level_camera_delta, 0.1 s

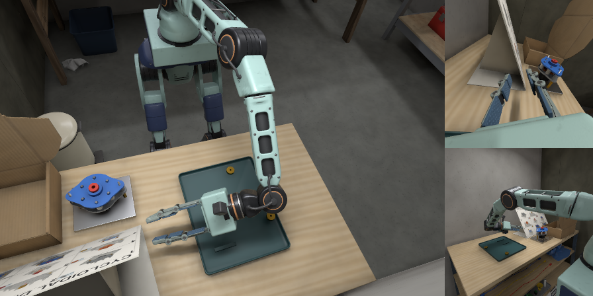R -100 713 227, -94 28 -21, -33 -51 80, 41. Base. Camera 806, 6 83 55, 100 -8 0

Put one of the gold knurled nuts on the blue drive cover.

R495499500499500501483 B500500500
